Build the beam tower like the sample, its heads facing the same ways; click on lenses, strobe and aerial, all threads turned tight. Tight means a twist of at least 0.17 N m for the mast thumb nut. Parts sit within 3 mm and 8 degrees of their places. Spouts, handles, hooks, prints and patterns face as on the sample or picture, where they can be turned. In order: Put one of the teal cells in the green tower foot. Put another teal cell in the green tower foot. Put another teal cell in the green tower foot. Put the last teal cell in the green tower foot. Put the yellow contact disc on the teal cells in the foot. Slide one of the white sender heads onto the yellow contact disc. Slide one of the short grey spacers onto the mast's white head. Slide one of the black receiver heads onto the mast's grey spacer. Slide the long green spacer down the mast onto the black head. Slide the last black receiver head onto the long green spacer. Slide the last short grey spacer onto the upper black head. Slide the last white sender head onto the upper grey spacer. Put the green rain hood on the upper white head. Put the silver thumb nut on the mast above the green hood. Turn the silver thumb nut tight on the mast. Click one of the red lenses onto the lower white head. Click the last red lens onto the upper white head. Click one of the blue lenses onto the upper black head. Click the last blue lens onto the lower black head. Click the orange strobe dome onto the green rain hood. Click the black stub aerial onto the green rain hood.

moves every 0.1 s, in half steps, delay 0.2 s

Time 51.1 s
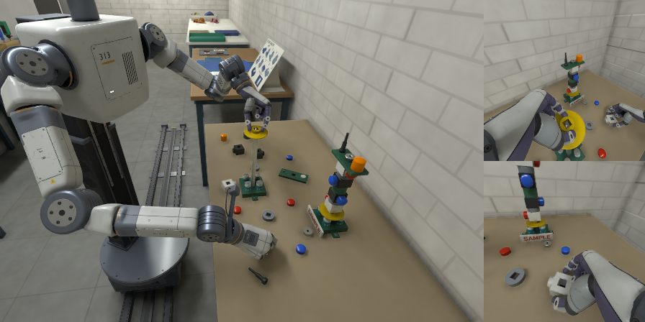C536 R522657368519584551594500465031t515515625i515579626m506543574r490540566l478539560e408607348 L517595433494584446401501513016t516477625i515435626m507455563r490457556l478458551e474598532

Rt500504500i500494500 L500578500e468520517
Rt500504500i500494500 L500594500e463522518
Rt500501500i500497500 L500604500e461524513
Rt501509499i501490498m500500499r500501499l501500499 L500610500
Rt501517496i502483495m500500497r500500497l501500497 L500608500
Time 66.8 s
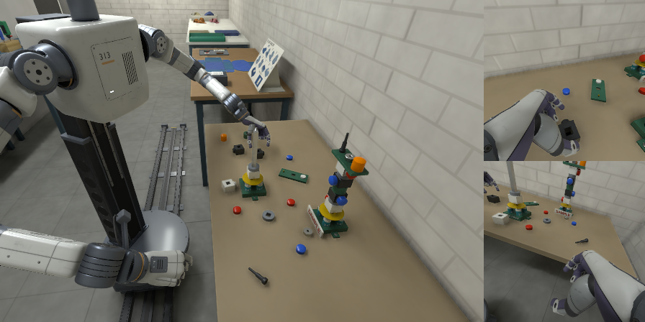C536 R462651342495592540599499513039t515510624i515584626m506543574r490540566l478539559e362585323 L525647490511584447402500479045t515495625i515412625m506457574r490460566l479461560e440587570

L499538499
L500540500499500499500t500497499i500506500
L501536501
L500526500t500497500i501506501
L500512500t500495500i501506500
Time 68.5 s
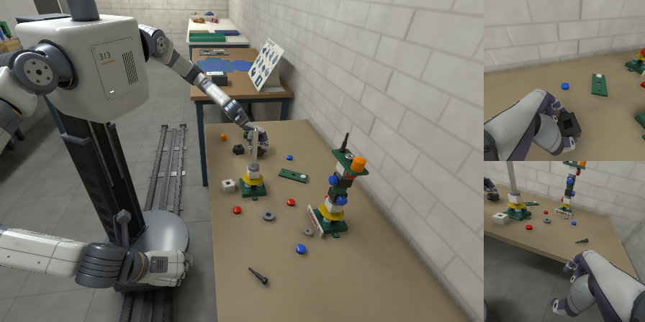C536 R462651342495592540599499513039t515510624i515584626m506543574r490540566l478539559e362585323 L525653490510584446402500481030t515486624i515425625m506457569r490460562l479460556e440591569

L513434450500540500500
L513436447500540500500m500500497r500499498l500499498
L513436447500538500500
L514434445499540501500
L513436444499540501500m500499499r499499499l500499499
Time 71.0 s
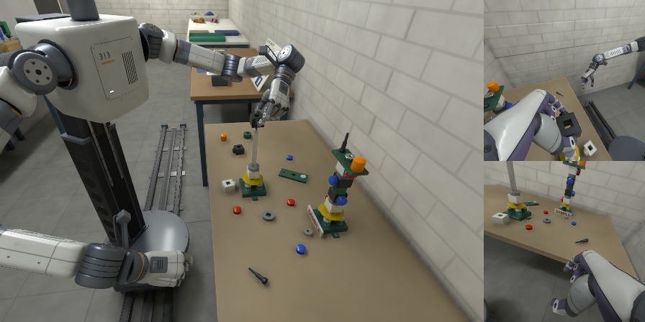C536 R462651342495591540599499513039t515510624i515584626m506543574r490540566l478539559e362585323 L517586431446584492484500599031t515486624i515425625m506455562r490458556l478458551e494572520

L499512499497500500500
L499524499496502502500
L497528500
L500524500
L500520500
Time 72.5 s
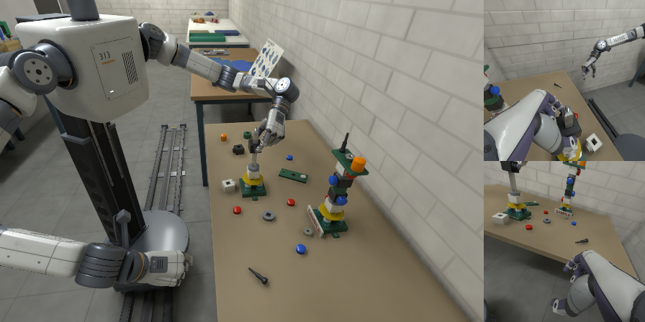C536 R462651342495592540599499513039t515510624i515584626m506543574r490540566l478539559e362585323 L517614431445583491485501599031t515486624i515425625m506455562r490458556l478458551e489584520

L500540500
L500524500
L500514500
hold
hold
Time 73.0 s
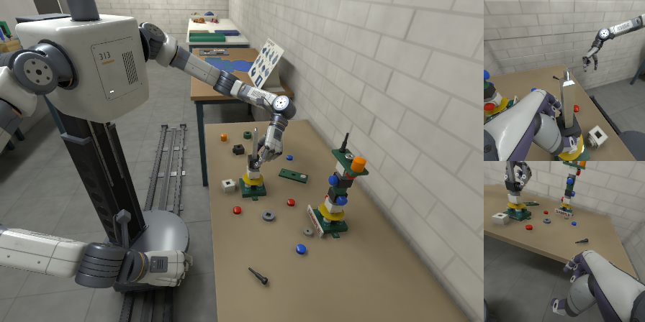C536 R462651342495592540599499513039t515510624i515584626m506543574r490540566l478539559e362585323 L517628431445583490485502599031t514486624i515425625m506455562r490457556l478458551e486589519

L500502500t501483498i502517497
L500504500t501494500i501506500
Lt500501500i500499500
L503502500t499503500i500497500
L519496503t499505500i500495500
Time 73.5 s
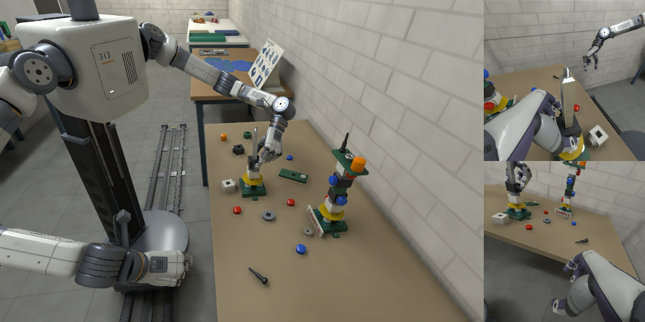C536 R462651342495592540599499513039t515510624i515584626m506543574r490540566l478539559e362585323 L517628431446583490485502599032t515487624i515424626m506455562r490457556l478458551e486589519

L536490511t500507500i500491500m500501505r500502504l501501504
L541490535501498499500t500503500i500493500m500502507r500501503l500501503
L533498565501496496500t500499500i500498500m500501508r500502507l501502506
L515508594501492496500t500497500m500500506r500501504l500501503
L497516611501492496500t501497500m500500505l500500503e471496592
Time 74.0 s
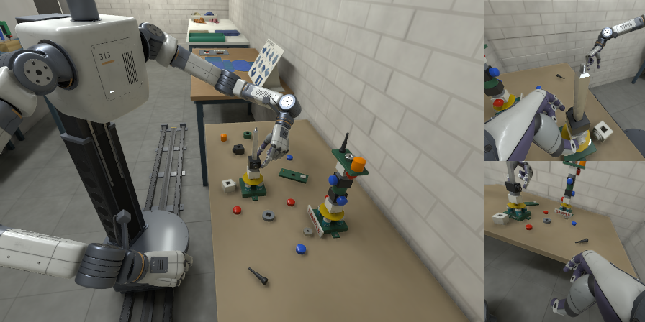C536 R462651342495591540599499513039t515510624i515584626m506543574r490540566l478539559e362585323 L524627436446584490484501599042t514493624i515415625m506457568r490458559l478459554e488587517

L489518617503492494500r500500502l500500502
L485518613503494494500m500500502r500500502
L483518611501494496500r500500502
L485520613501492496500r500500502l501500501
L482520613501492496500r500500502
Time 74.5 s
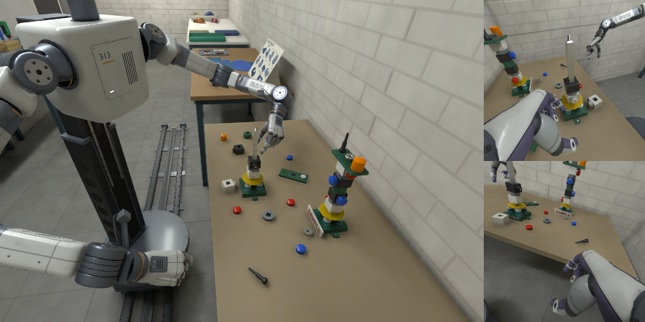C536 R462651342495591540599499513039t515510624i515584626m506543574r490540566l478539559e362585323 L523631464451586488478501597038t515490624i515416626m506457574r490460564l478460558e480586539

L482520613503494497500l500500501
L483520611501494496500
L483522614501492496500e455462562
L482522613501492496500
L482520613501494496500
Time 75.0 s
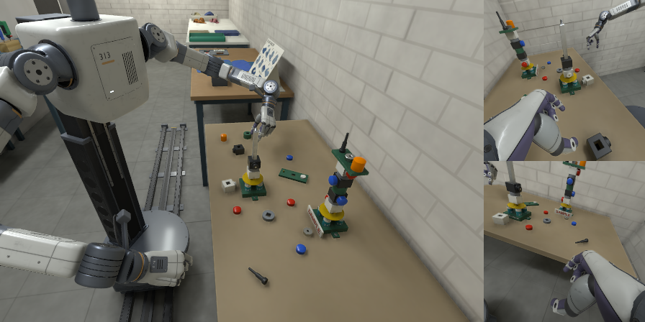C536 R462651342495591540599499513039t515510624i515584626m506543574r490540566l478539559e362585323 L519637493456589486471501596038t515490624i515416626m506456574r490460566l478460559e467581559

L482522613503494494500
L483522611504492496500
L483522606503494497500
L485524591501494496500
L489530560
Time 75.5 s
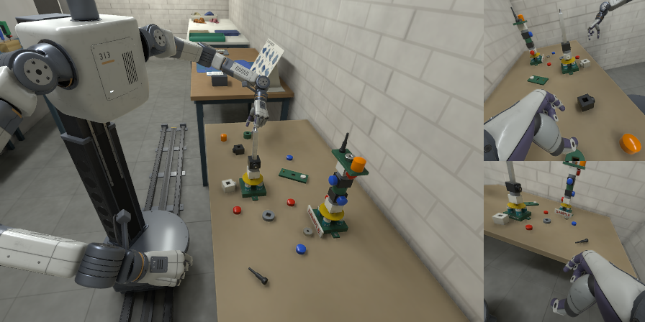C536 R462651342495591540599499513039t515510624i515584626m506543574r490540566l478539559e362585323 L515642523461591485465500594038t515490624i515416626m506456574r490460566l478460559e456570572

L495536530
L499526507
hold
hold
hold
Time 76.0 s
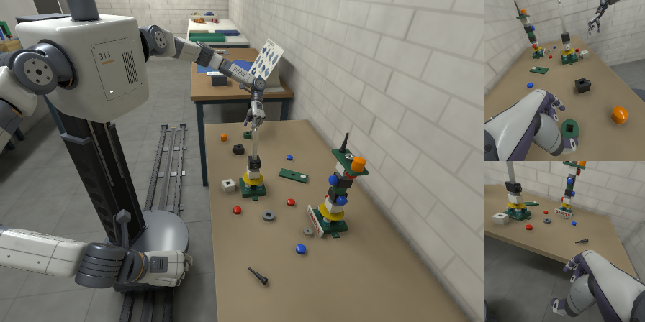C536 R462651342495592540599499513039t515510624i515584626m506543574r490540566l478539559e362585323 L513649533463591484463501593038t515490624i515416626m506456574r490460566l478460559e453570573

L500510500501500501500
L500522503
L500534500
L500538500t500496500i501504500
L500532500501500499500
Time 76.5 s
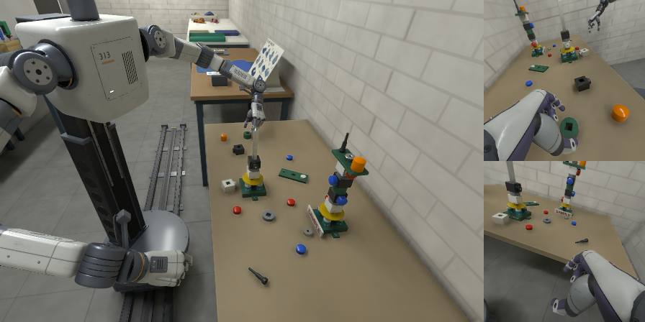C536 R462651342495592540599499513039t515510624i515584626m506543574r490540566l478539559e362585323 L513652534462591485463500593038t515490624i515416626m506456574r490460566l478460559e454572572

L500522500t500496500i500505500e507504495
Lt500496500i500505500e504500498
Lt500496500i500505500
Li500505500
L500500500t500496500i500506500
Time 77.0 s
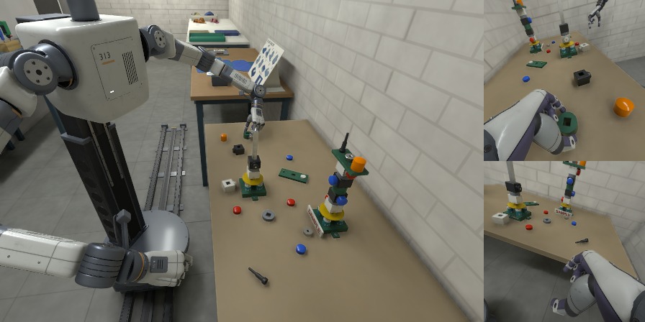C536 R462651342495592540599499513039t515510624i515584626m506543574r490540566l478539559e362585323 L513658534462591485463500593030t515484624i515423626m506456574r490460566l478460559e455576570

Lt500496500i500506500
Lt500501500i500501500
Lt500492499i500508498m500500499r500500499
L500498500t501484497i502516496m500500497r500500497l501500498
L500482500t502477495i503521494
L501462496500498500500m500500497r500500497l501499497
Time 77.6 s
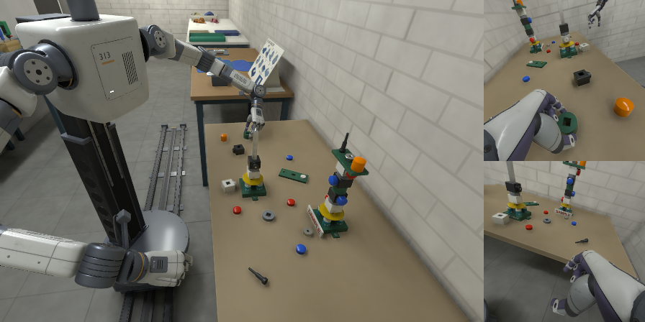C536 R462651342495592540599499513039t515510624i515584626m506543574r490540566l478539559e362585323 L513658534462591485463500593025t515482624i515427626m506457574r490460566l478460559e455576570

L501444474500496500500t501477495i502521495m500500497r500500497
L500438446500494500500i502521494m500500497l500500498
L502436423500494500500t502478495m500500497r500500497l500500498
L504436415500492500500
L505434411500492500500m500500497r500500497l500499498
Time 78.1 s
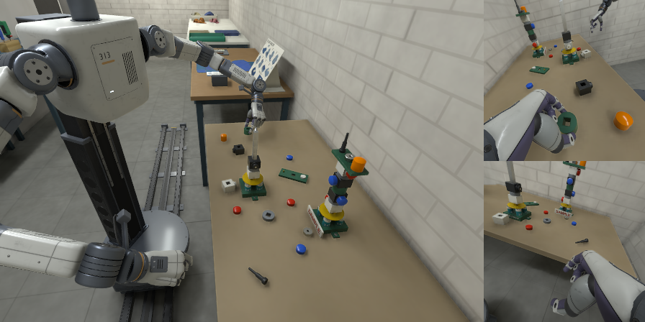C536 R462651342495592540599499513039t515510624i515584626m506543574r490540566l478539559e362585323 L513648528463592484460500592023t515480624i516428625m506456569r490460561l479460556e453569574

L505436411499492501500
L504436412499492501500m500500497r500499498l500499498
L504438412499492501500
L504438409500492500500
L504438409499492499500m500499499r499499499l500500498
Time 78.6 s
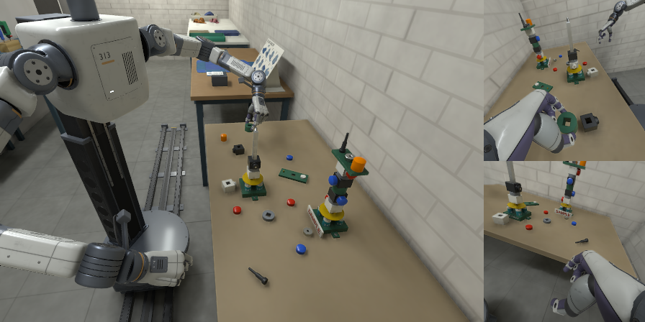C536 R462651342495592540599499513039t515510624i515584626m506543574r490540566l478539559e362585323 L514631505464591482454499589023t515481624i516429625m506456565r490459558l478459553e455564574

L504438409499492499500e530512479
L505438411499492501500e535514473
L504438409499492501500m500499499r500499499
L505438408500492500500
L504438409500492500500
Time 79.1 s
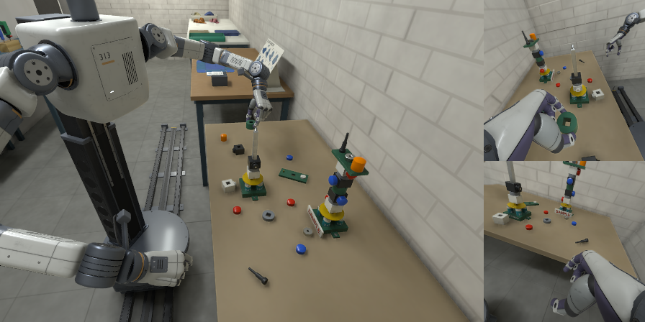C536 R462651342495592540599499513039t515510624i515584626m506543574r490540566l478539559e362585323 L515615482465591480448499586023t515481624i516429625m506455563r490458557l478459551e462567569

L504438409500492500500
L504438409499492499500
L504438409499492499500
L502438408500492500500
L504440409500492500500
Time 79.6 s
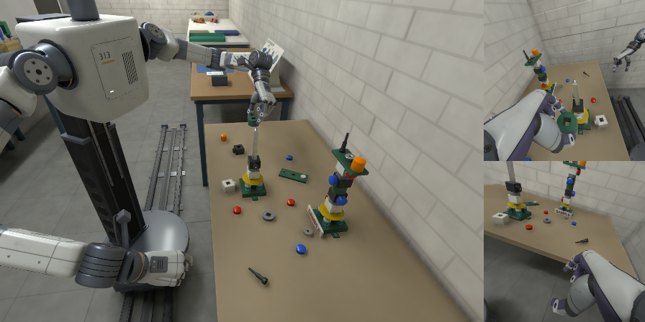C536 R462651342495592540599500513039t515510624i515584626m506543574r490540566l478539559e362585323 L516599458467591477443500582024t515481624i516429625m506455562r490457556l478459550e474573556

L504446415500492500500
L503458425500494500500
L502488453500496500500
L502516480
L500520497
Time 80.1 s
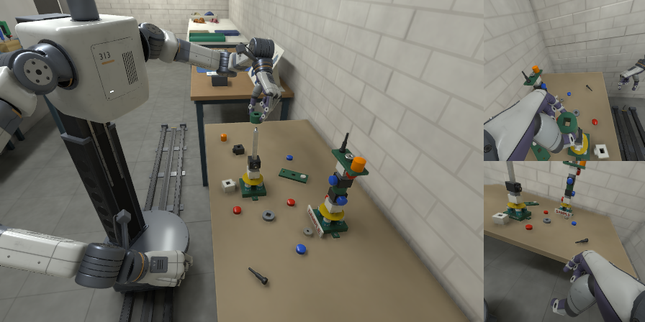C536 R462651342495592540599500513039t515510624i515584626m506543574r490540566l478539559e362585323 L517585436468592475437499578024t515481624i516429625m506455562r490457556l478459550e487573537

L499510501
hold
hold
hold
L500514500
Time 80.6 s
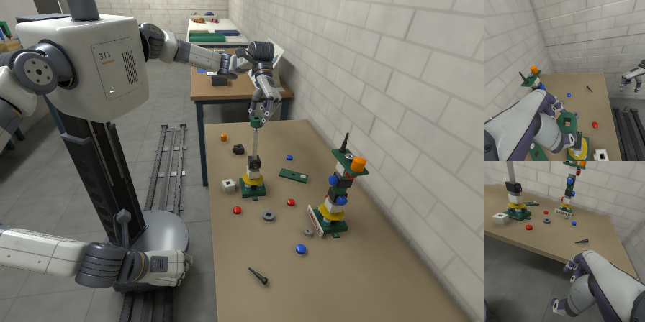C536 R462651342495592540599499513039t515510624i515584626m506543574r490540566l478539559e362585323 L517587433469591475437500577024t515481624i516429625m506455562r490457556l478459550e488574535

L500526500501502501500
L500528500
L501522499
L500520500
L500518500
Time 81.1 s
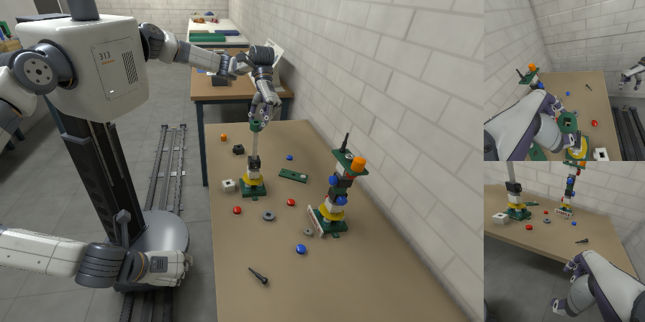C536 R462651342495592540599499513039t515510624i515584626m506543574r490540566l478539559e362585323 L517591433468591476437499578024t515481624i516429625m506455562r490457556l478459550e487576535

L501526501
L500538500
L500558500
L500574500
L500584500e483526507
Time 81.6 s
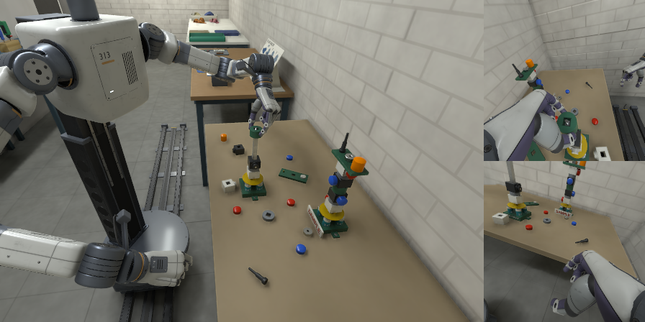C536 R462651342495592540599499513039t515510624i515584626m506543574r490540566l478539559e362585323 L517598433468591476437499578024t515481624i516429625m506455562r490457556l478459550e485579536

L500582500
L500564500
L500544500t503478495r500499500
L500524500
L500514500
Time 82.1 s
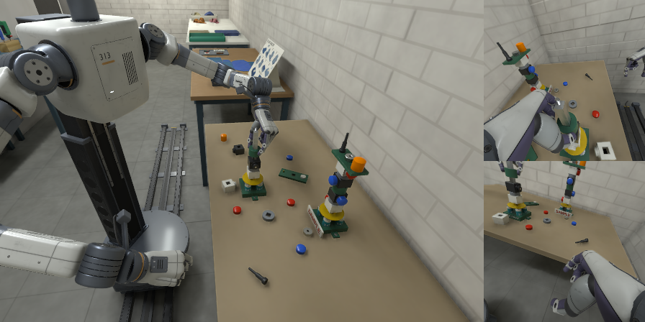C536 R462651342495592540599499513039t515510624i515584626m506543574r490540566l478539559e362585323 L517617433468591476437499578024t515481624i516429625m506455562r490457556l478459550e481585537

hold
hold
R500500500 L500502500
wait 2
R500486500 Lt501488498i501510498
R500472500 L500504500t499500500i500501500
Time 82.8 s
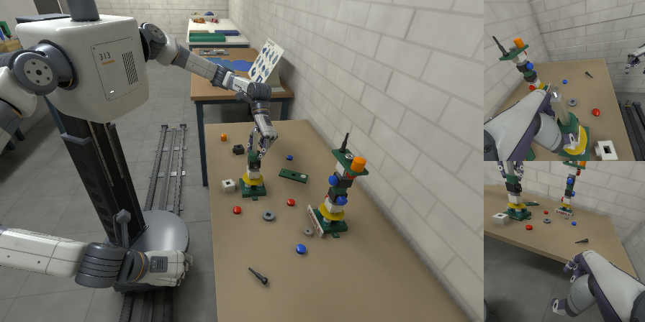C536 R462651342495592540599499513039t515510624i515584626m506543574r490540566l478539559e362585323 L517621433468591475437499578024t516481624i516429625m506455562r490457556l478459550e480587537

R501458499 Lt500502500i500498500
R501454501 L501502501t500504500i500496500
R501456501 L515498511t500506500i500493500m500501503r500501502l500501501
R501466501 L530494524499500501500t499505500i499493500m500501506r500502505l500501503
R501480499 L539502540495492506500t499502500r500501504l501502506
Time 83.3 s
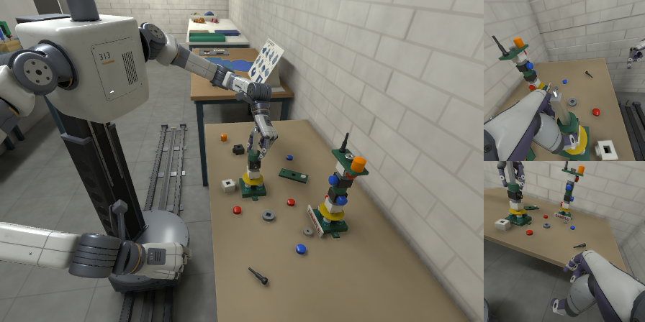C536 R462642342495592540599499513039t515510624i515584626m506543574r490540566l478539559e361581321 L517621433468591476437499578029t516484624i516425625m506455562r490457556l478459550e480587537

R500492500 L540522552489484509500t499504500i499495500m500500506r500503504l500500504
L523550553486480512500t499507500i500492500m500500506r500502504l501500503
L505566548486480512500m500501505l500500502
L495562536489484509500
L496544523493490505500r500500502l500500502
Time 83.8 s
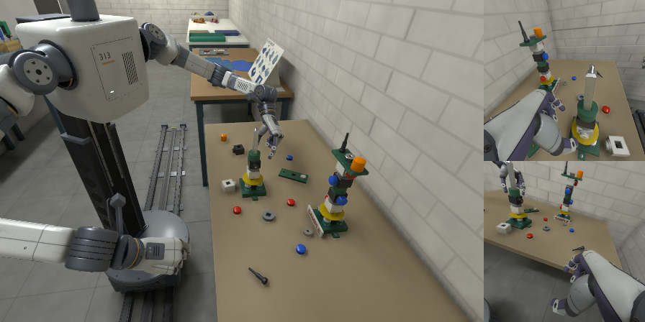C536 R462639342495592540599499513039t515510624i515584626m506543574r490540566l478539559e360578320 L525627444465587465430499571041t515492625i515415625m506456572r490460563l478460556e477587543

L498524511496494502500m500500501
Ll501500502
Lr500499501
hold
Ll500501501
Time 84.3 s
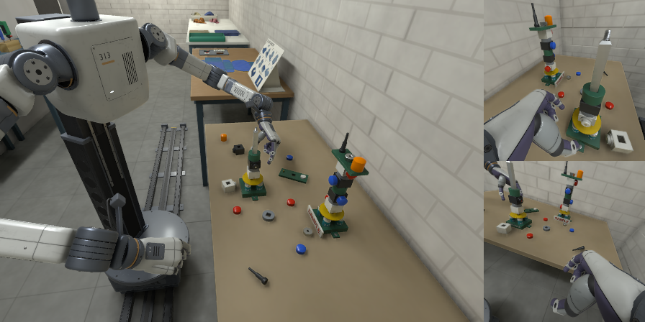C536 R462639342495592540599499513039t515510624i515584626m506543574r490540566l478539559e360578320 L524635448464584459425500566045t515495625i515412625m506457574r490460566l479460559e471590548

B500499502
B502497508
B504493517
B506489527
B508486536
B509482544
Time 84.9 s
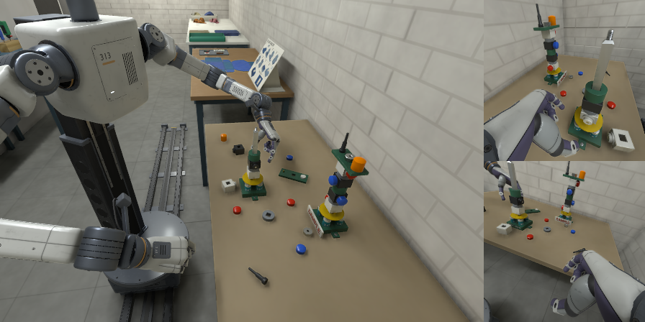C536 R466639343494592540599499516039t515510624i515584626m506543574r490540566l478539559e364578318 L524635451466584457422501563045t515495625i515412625m506457574r490460566l479461560e468590548

B510478551
B511475558
B512471565
B511467570
B510464574
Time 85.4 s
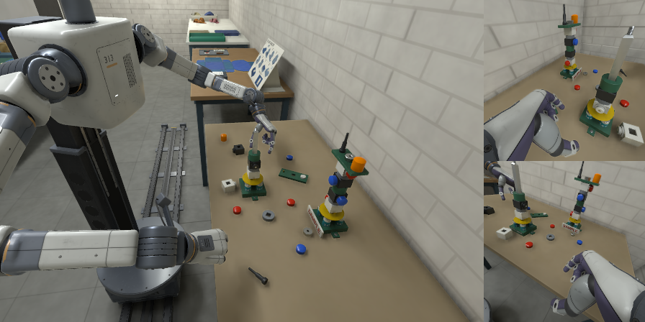C536 R487639348487592538594499535039t515510624i515584626m506543574r490540566l478539559e390578306 L524635466475584452412501547045t515495625i515412625m506457574r490460566l479461560e453590551

R499500499500500500500 B508463576
B506461579
B504460580
B502460580
B499460579
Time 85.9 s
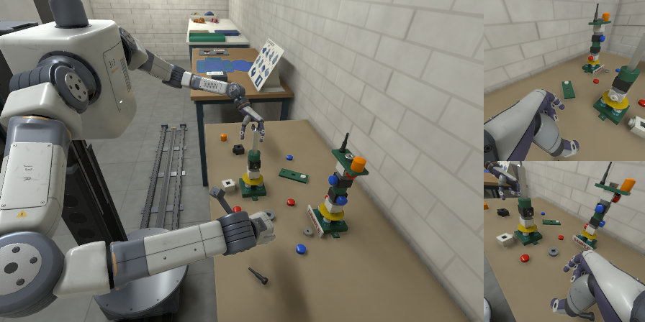C536 R513639362476592532580500560039t515510624i515584626m506543574r490540566l478539559e431578293 L514635485490584447402501520045t515495625i515412625m506457574r490460566l479461560e422590546

B496462577
B495463575
B493466571
B492470565
B492474559
